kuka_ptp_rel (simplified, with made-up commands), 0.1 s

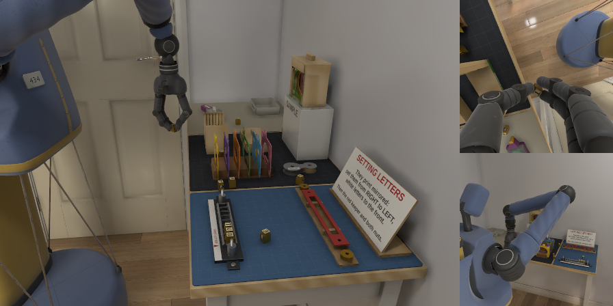R joints 117 11 -105 125 -66 15 34, 521 96 81, 1 2 -100, -98 18 0, 6, tips 0 -16 175, 15 9 175, -15 17 178. Torso joints 535. Base. Camera 792 -1012 481, -6 91 -41, 100 7 0

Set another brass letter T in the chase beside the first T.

PTP_REL {A1 0.00, A2 2.96, A3 -0.60, A4 1.22, A5 -0.31, A6 -0.40, A7 5.39}
GRIP(0.0)
